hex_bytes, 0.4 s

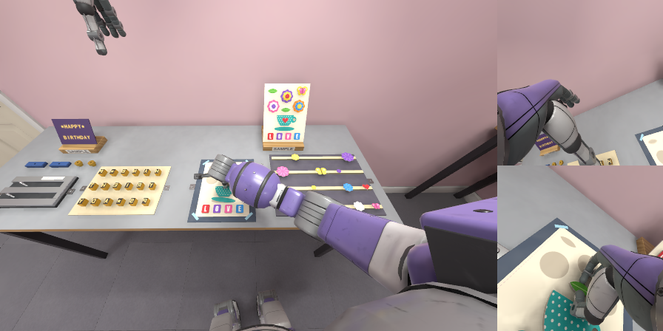R -97 599 386, 0 99 -10, -3 10 99, 6, tips 17 31 106, 19 60 107, 6 45 63, -10 43 56. L -285 104 417, 0 100 0, 20 0 -98, 96, tips 15 12 123, 21 -106 124, 4 -106 125, -13 -107 122. Base. Head -11 52. Camera 595, 0 78 62, 100 0 0

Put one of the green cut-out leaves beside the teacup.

800800800800800800E107FD7F27FE7F58247FC800800800800800800800800800800800800000800800800800800800800800800800800800800800800800800
